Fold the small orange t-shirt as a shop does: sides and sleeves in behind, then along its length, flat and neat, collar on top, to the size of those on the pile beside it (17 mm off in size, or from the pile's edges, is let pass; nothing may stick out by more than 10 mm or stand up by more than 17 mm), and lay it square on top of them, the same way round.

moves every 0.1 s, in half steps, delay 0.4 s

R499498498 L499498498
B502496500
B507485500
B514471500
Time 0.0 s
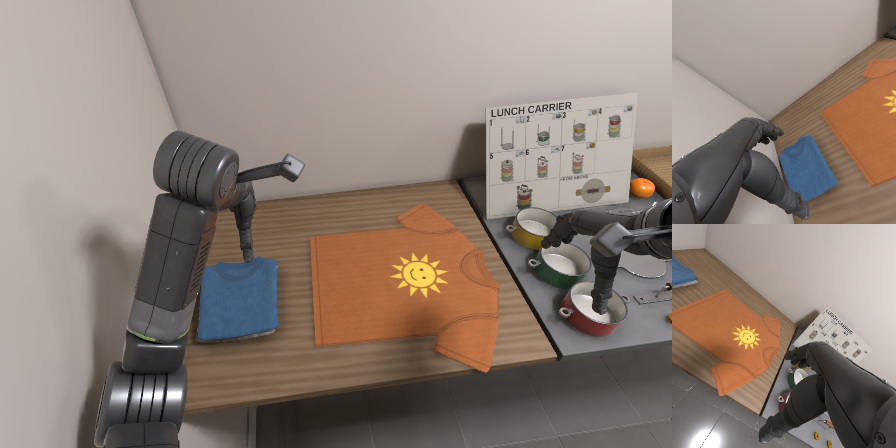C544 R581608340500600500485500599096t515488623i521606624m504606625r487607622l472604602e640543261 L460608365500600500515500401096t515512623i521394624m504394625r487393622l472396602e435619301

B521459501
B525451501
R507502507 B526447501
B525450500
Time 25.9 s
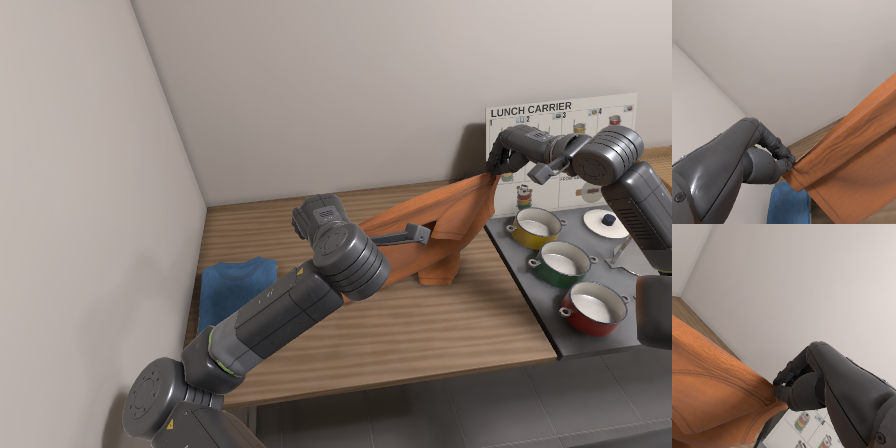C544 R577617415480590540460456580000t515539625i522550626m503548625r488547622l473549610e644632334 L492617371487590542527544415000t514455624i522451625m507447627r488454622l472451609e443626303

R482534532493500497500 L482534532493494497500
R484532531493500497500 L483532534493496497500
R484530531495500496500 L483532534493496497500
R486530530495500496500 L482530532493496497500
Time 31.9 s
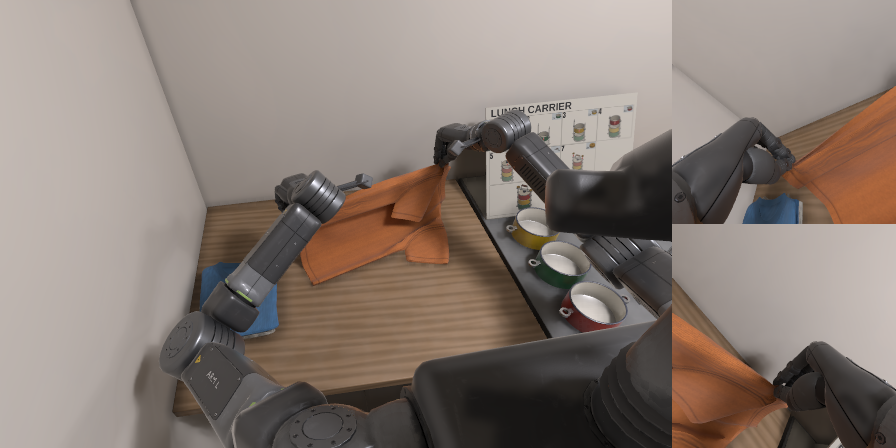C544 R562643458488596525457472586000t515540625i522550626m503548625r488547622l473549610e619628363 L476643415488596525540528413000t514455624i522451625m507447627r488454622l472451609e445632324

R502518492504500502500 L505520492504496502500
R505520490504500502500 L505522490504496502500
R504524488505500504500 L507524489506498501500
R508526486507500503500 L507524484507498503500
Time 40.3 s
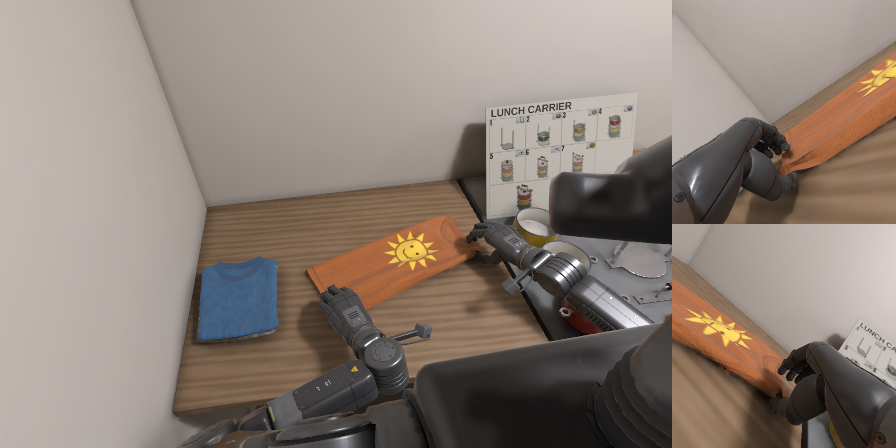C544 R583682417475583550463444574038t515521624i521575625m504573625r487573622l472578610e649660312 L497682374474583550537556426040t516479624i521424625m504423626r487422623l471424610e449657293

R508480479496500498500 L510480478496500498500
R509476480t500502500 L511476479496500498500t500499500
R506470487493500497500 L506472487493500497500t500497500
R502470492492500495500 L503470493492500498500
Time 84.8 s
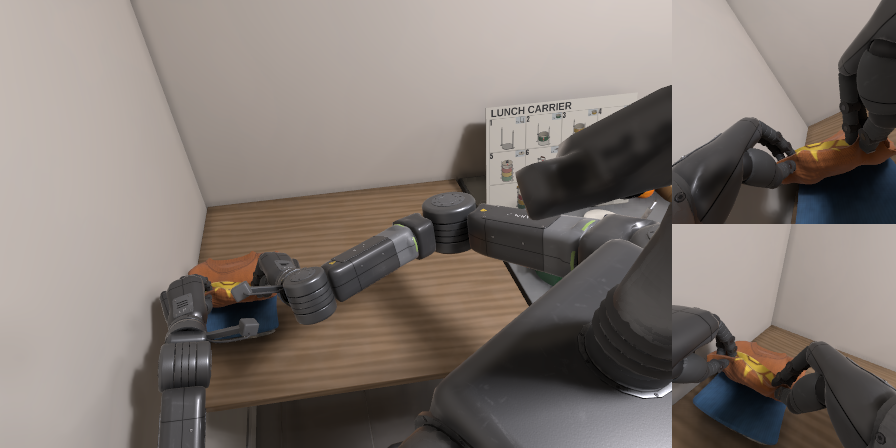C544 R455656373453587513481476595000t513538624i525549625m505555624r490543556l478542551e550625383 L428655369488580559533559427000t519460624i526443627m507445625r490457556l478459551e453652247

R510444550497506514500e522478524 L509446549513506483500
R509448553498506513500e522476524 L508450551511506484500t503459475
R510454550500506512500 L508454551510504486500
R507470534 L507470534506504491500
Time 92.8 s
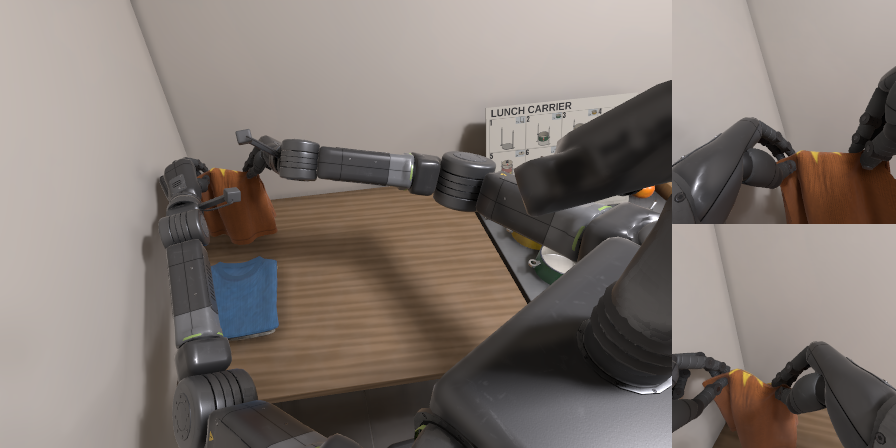C544 R447627432436575518501478598000t512539624i524548625m505555624r490543556l478542551e556609394 L420627428499561579544571446000t519459624i526442627m507445625r490457556l478459551e454635304

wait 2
R501502494 L504502495
R503508489 L504508491501498502500
R504514483499502503500 L504514483501496502500
R505516481 L505516481501496502500
R503518479e503512498 L506520480501496502500
R502522477501500502500e503512498 L506522475501496502500
R505524474500500504500e504516500 L506526472499496503500
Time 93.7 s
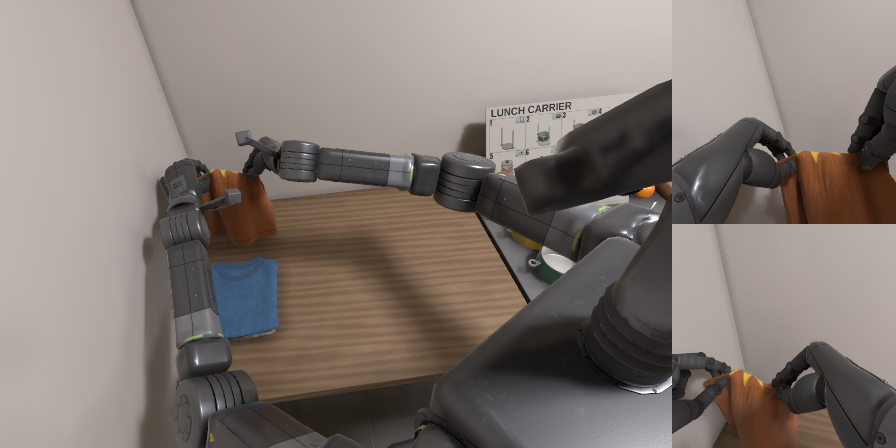C544 R447627432436575518501478598000t512539624i524548625m505555624r490543556l478542551e556610393 L420627427499561579544572446000t519459624i526442627m507445625r490457556l478459551e454636304

R505528471 L505524471
R506528468 L508528467499498503500
R505528466 L506528464
R506530461500498500500 L507532458499500503500
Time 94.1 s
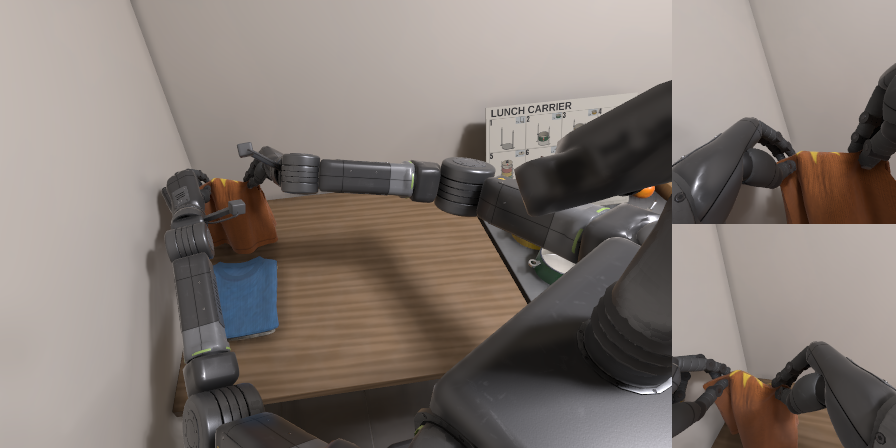C544 R447631428436574518502478598000t512539624i524548625m505555624r490543556l478542551e556612393 L421631424496560580545572447000t519459624i526442627m507445625r490457556l478459551e456642301

R507530458500496500500 L508534455
R508532455 L508536453499500503500
R507532454500496500500 L510534451499500503500
R508534453500496500500 L507532451498500504500
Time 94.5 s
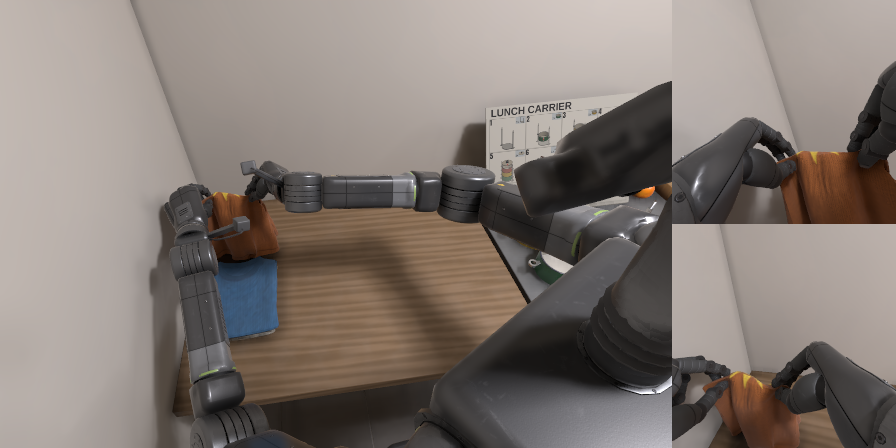C544 R448637422434573518503478598000t512539624i524548625m505555624r490543556l478542551e557617393 L422637417494561579545573448000t519459624i526442627m507445625r490457556l478459551e458648295

R508532453500496500500e503518493 L509532450498500504500
R510532451500496500500 L507532451496500505500
R507530451502496499500 L509532450493502504500
R509532450501496497500 L507530451493502504500
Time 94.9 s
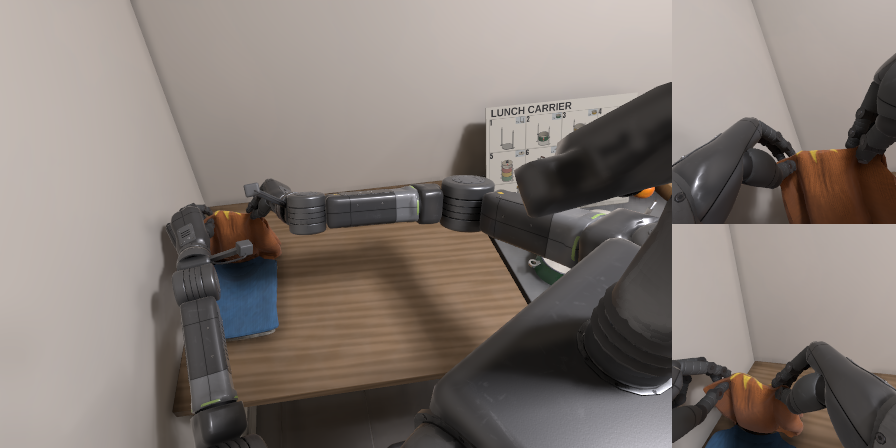C544 R449643414434573517501478598000t512539624i524548625m505555624r490543556l478542551e558622391 L423644409493561579543573447000t519459624i526442627m507445625r490457556l478459551e459653286

R506530449500494496500 L507528451491504505500
R509530450501496494500 L506528452493504507500
R509528450501496494500e494512490 L506526452491504508500
R507526451501496494500 L508526453490502506500
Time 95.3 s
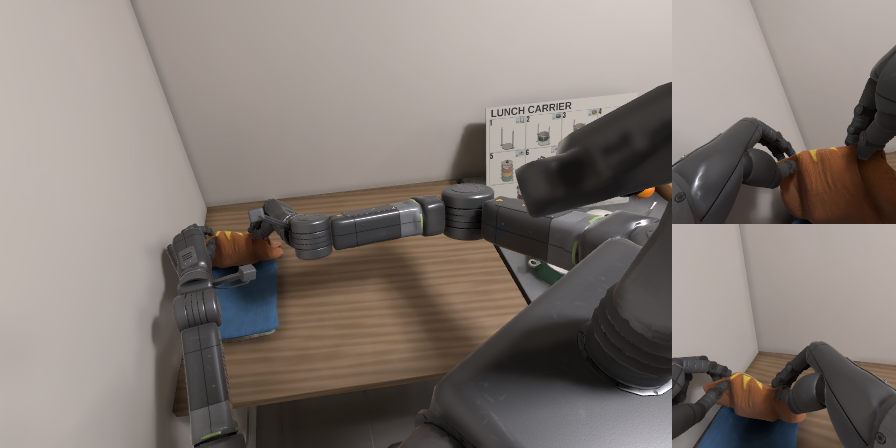C544 R450650405434574516498478597000t512539624i524548625m505555624r490543556l478542551e559626390 L424651399491563577541573445000t519459624i526442627m507445625r490457556l478459551e460657276

R507524454501494494500 L507522454490502506500
R508522453501494494500 L506520456490504506500
R509522454503496493500 L506520456491504508500
R506518456503496493500 L507518458491504508500
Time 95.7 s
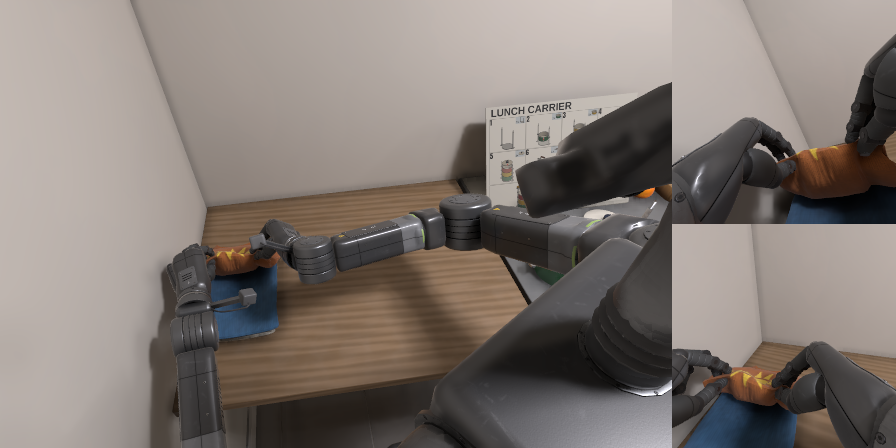C544 R451656395436576514495477597000t513538624i524548625m505555624r490543556l478542551e559629387 L424657389491567574537571440000t519459624i526442627m507445625r490457556l478459551e458657266

R507518458502496492500 L506518461490502506500
R505516459500496493500e488504488 L506514464490502506500
R507516463503496493500e488502488 L507514465490502506500e488482465
R507512465503496493500 L506512468491504508500e486480466
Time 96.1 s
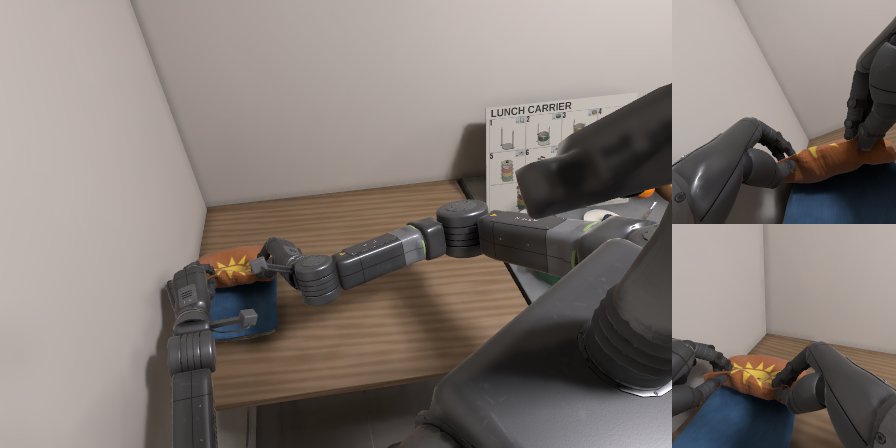C544 R452661386439578513491476597000t513538624i524548625m505555624r490543556l478542551e558632385 L425662381489571569533568435000t519459624i526442627m507445625r490457556l478459551e456656257

R508512467503498493500 L504510469490504506500e487480468
R504512469501498494500 L505508471490502506500e490486473
R504510472501498494500 L505508474491502505500e492486476
R506508475503498493500 L505508478491502505500
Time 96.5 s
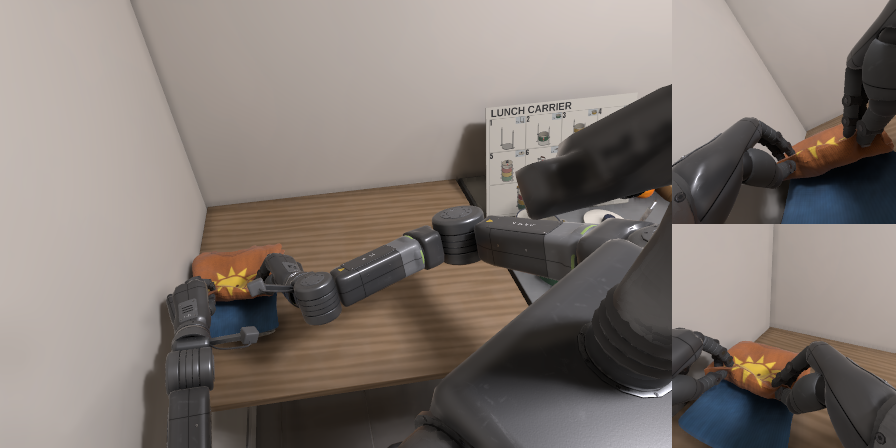C544 R453665379442580513487475596000t513538624i524548625m505555624r490543556l478542551e556633383 L426665373487575565529565430000t519459624i526443627m507446625r490457556l478459551e455654250

R505506478503498493500 L505504481493502504500
R505506481501498494500 L506504482493502504500
R505502485501498497500 L503502486495502503500
R505500490 L504500491
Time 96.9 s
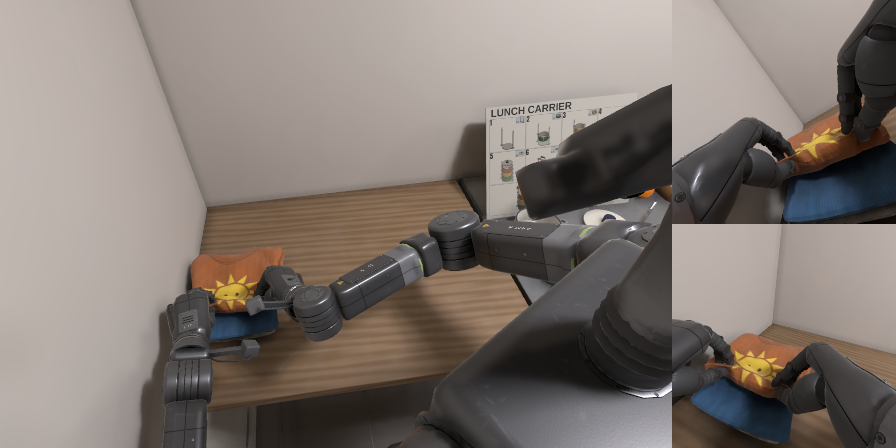C544 R454668373445582514485474595000t513538624i524548625m505555624r490543556l478542551e554634380 L427668368485578560525562426000t519459624i526443627m507446625r490457556l478459551e454651244

hold
R502498499
hold
hold
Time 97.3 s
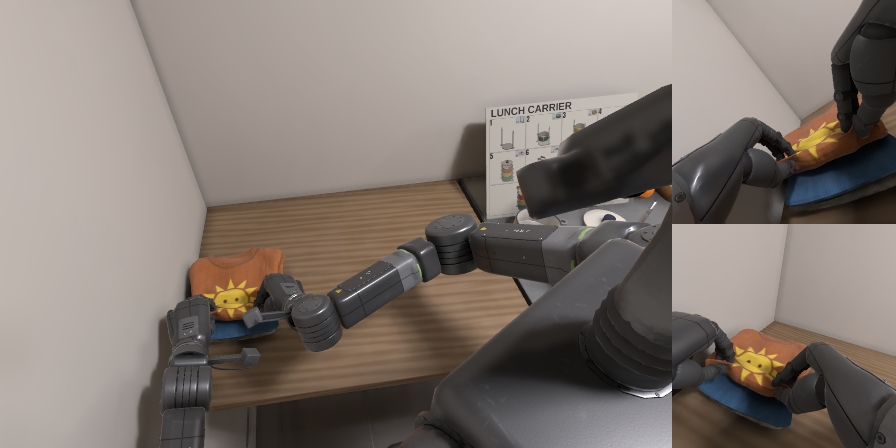C544 R455669369448584514483474595000t513538624i524548625m505555624r490543556l478542551e552635379 L427669364484580557523559423000t519460624i526443627m507446625r490457556l478459551e453649241

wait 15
L503498501501500502500
R502498496501500497500 L502500499
R503500493502500496500 L502502496499500503500
R503502489504502495500 L502502496499500503500
R504502488504502495500 L501504494500502504500
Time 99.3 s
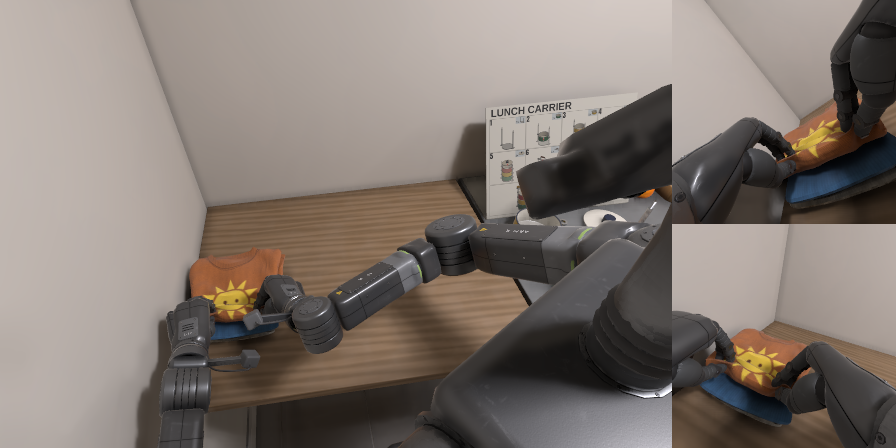C544 R455669368448584514483473595000t513538624i524548625m505555624r490543556l478542551e552635378 L427669364484581557522559422000t519460624i526443627m507446625r490457556l478459551e453649241

R504502483505502492500 L503506493500502504500
R504502483505502492500 L503508493500502504500
R504504483505502492500 L504506495502502503500
R505504485505502492500 L501504494503502505500
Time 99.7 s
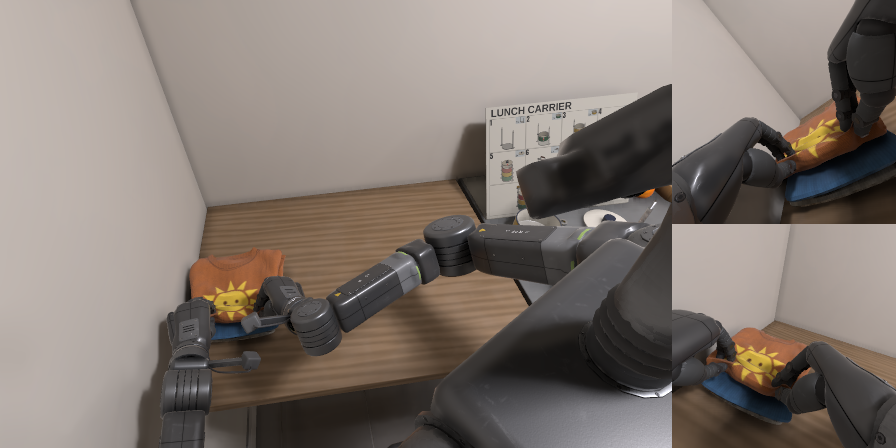C544 R455670368450585515482472595000t513538624i524548625m505555624r490543556l478542551e551635378 L427670363483581557521559422000t519460624i526443627m507446625r490457556l478459551e453649240

R503502486503502493500 L501504494
R503500489502502496500
R503500493 L502502499499500503500
R503500498502500499500
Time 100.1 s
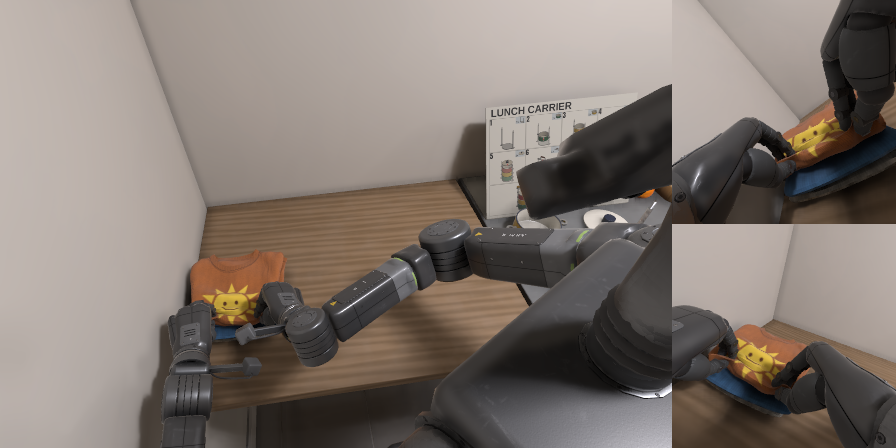C544 R455671365454587519483470594000t513538624i524548625m505555624r490543556l478542551e549635375 L427672362482580558519560423000t520460624i526443627m507446625r490457556l478459551e453649239

hold
hold
hold
R502498499
